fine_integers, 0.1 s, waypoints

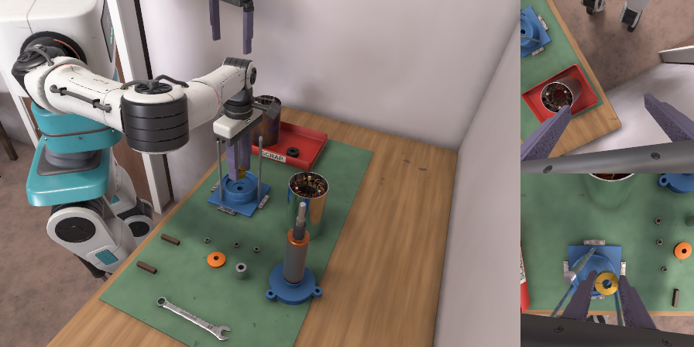R 402 -249 127, 0 -1 -100, -75 -67 0, 39. L 463 124 302, 0 0 -100, -50 87 0, 125. Base. Camera 251 -954 737, 21 73 -65, 97 -26 2
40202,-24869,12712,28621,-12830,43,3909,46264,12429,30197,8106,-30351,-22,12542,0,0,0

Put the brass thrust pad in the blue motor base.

41267,-21616,13310,29422,-10948,46,2912,46229,12411,30169,8216,-30337,60,12542,-2,-7,-2
